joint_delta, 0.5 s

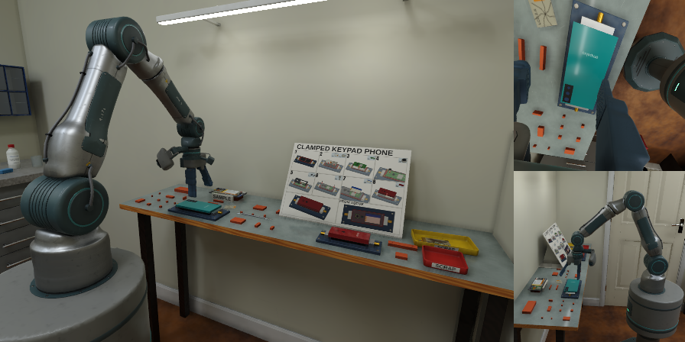R joints -4 20 113 0 47 -86, 510 31 84, -1 0 -100, -100 1 1, 90. Torso joints 29. Base. Camera -332 -635 405, 88 42 -22, 43 -90 1

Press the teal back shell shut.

R497377536500587503500
